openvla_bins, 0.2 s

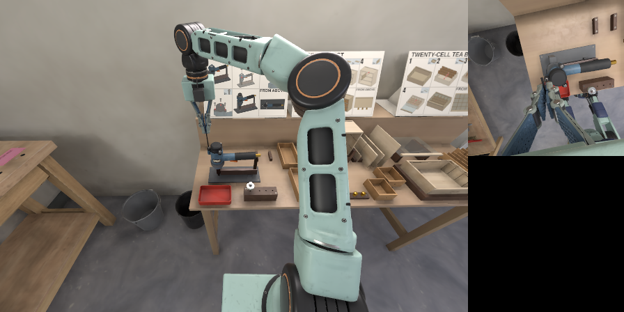R -107 -107 634, 1 72 69, 100 -8 6, 3. Base. Camera 1472, 0 -72 -70

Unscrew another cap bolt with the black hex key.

129 126 126 127 163 162 0 128 128 128
